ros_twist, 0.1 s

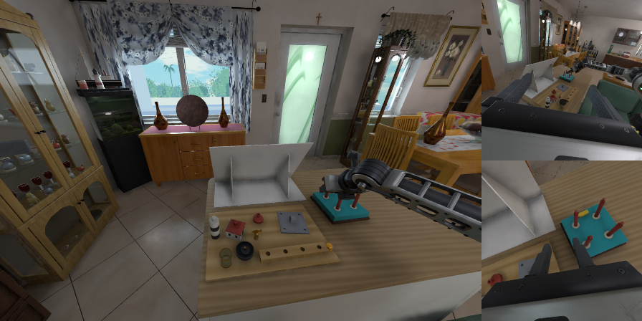R 532 -417 140, 66 -17 -73, -25 -97 0, 42. L 362 253 399, 41 -91 -7, -91 -40 -5, 110. Base. Camera 130 -17 494, 88 -16 -45, -18 -98 0

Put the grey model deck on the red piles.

right_twist: {linear: {x: 0.000, y: 0.198, z: -0.099}, angular: {x: 0.03, y: 0.15, z: 0.04}}
right_gripper: {position: 0.042}
left_twist: {linear: {x: 0.000, y: 0.000, z: 0.000}, angular: {x: 0.00, y: 0.00, z: 0.00}}
left_gripper: {position: 0.110}
cmd_vel: {linear: {x: 0.000, y: 0.000}, angular: {z: 0.00}}
